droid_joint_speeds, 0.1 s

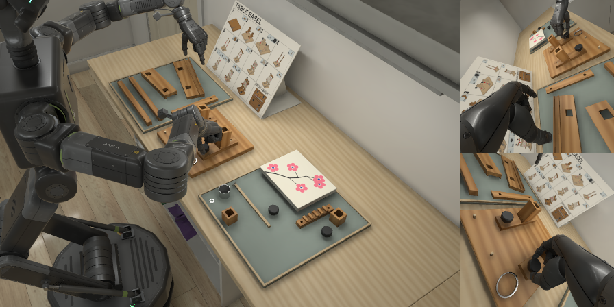R joints 93 40 -108 113 60 -44 40, 442 -66 926, 1 -2 -100, 69 73 -1, 14, tips 10 27 124, 21 66 125, 6 45 70, -10 41 63, -21 40 56. L joints 68 62 -56 83 103 -74 -45, 505 342 1013, 0 0 -100, -50 87 0, 56, tips 15 2 124, 15 -95 125, 6 -44 74, -10 -40 66, -22 -39 60. Torso joints 328. Base. Camera 237 -1059 1887, 20 68 -70, 96 -28 0

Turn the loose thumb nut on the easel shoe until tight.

[0.00, 0.00, 0.00, 0.00, 0.00, 0.00, 0.00, 1.00, 0.006, -0.002, 0.010, 0.000, 0.000, 0.000, 0.000, 0.000, 0.000, 0.000, 0.000, 0.000, 0.000, 0.000, 0.000, 0.00, 0.00, 0.00, 0.00, 0.00, 0.00, 0.00, 0.42, 0.000, 0.000, 0.000, 0.000, 0.000, 0.000, 0.000, 0.000, 0.000, 0.000, 0.000, 0.000, 0.000, 0.000, 0.000, 0.000, 0.000, 0.000, 0.00]
